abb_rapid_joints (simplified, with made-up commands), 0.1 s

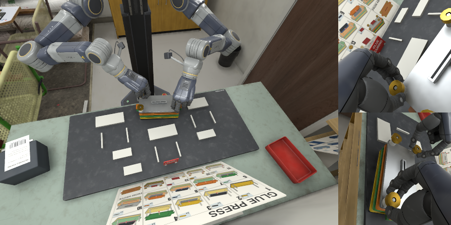R joints 50 68 -82 113 75 -68 -3, 415 -65 105, -1 1 -100, 46 89 1, 17, tips 13 32 123, 25 64 125, 4 64 125, -10 43 56, -22 42 51. L joints 40 65 -75 101 54 -73 19, 513 81 106, 1 0 -100, -82 57 -1, 17, tips 16 -32 123, 25 -62 125, 7 -65 125, -10 -43 56, -22 -41 51. Torso joints 544. Base. Camera 870 -79 654, -51 18 -84, 25 97 5
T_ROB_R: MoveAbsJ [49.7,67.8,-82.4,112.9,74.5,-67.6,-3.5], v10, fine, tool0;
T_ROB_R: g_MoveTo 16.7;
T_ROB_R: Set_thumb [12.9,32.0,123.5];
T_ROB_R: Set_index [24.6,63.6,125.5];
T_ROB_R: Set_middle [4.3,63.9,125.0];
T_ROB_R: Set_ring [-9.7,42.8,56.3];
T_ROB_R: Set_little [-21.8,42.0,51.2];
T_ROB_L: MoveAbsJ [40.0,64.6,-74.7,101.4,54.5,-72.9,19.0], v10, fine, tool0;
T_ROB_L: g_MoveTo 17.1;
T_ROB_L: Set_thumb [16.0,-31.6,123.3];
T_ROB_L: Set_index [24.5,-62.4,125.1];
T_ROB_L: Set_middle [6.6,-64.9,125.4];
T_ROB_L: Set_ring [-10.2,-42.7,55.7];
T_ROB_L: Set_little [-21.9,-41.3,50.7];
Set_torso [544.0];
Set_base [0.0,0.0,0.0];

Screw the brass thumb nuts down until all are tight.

T_ROB_R: MoveAbsJ [50.2,68.0,-82.1,112.5,74.2,-67.8,-3.7], v80, fine, tool0;
T_ROB_R: g_MoveTo 2.0;
T_ROB_R: Set_thumb [19.1,64.3,108.6];
T_ROB_R: Set_index [20.3,42.9,117.5];
T_ROB_R: Set_middle [5.2,47.1,117.3];
T_ROB_R: Set_ring [-9.9,42.2,55.8];
T_ROB_R: Set_little [-21.3,41.6,51.1];
T_ROB_L: MoveAbsJ [40.0,64.6,-74.7,101.9,54.9,-73.5,19.1], v30, fine, tool0;
T_ROB_L: g_MoveTo 2.6;
T_ROB_L: Set_thumb [17.6,-60.7,110.5];
T_ROB_L: Set_index [21.1,-44.6,118.2];
T_ROB_L: Set_middle [5.4,-44.8,116.4];
T_ROB_L: Set_ring [-10.7,-42.2,56.0];
T_ROB_L: Set_little [-21.5,-41.3,50.8];
Set_base [0.1,0.0,0.0];
